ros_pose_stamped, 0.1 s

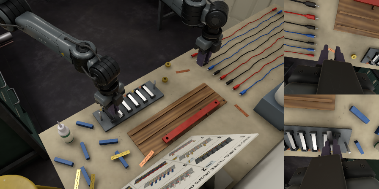R 321 -70 57, 0 1 -100, 38 -92 -1, 11. L 308 340 105, 1 0 -100, 15 -99 0, 22. Base. Camera 747 -177 710, -53 28 -80, 47 88 0
right_pose: {position: {x: 0.3211, y: -0.0700, z: 0.0566}, orientation: {x: -0.981, y: -0.194, z: 0.000, w: 0.005}}
right_gripper: {position: 0.0109}
left_pose: {position: {x: 0.3085, y: 0.3405, z: 0.1053}, orientation: {x: -0.997, y: -0.074, z: -0.004, w: 0.001}}
left_gripper: {position: 0.0219}
base: {forward: 0.0000, left: 0.0000, turn_left: 0.000}

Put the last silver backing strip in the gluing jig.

right_pose: {position: {x: 0.3104, y: -0.0807, z: 0.0566}, orientation: {x: -0.995, y: -0.099, z: 0.000, w: 0.005}}
right_gripper: {position: 0.0000}
left_pose: {position: {x: 0.3083, y: 0.3403, z: 0.1053}, orientation: {x: -0.997, y: -0.074, z: -0.004, w: 0.001}}
base: {forward: -0.0002, left: 0.0002, turn_left: 0.000}
